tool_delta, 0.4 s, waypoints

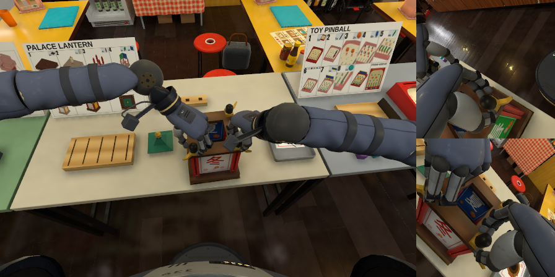R 87 477 309, 1 100 -1, -40 1 91, 27, tips 15 27 124, 24 68 125, 6 68 125, -10 43 56, -22 42 51. L -43 477 292, -1 100 0, -93 -1 37, 27, tips 15 -26 124, 24 -69 125, 6 -68 125, -10 -42 56, -22 -42 51. Base. Head 0 56. Camera 693, 0 83 56, 100 0 0

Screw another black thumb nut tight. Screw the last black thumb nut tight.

R500500499499500427510t500494500i500505500m500505500r500496507l501497507 L500499499501500427509t500505500i500497500m500495500r500501506l501503507 B500500500
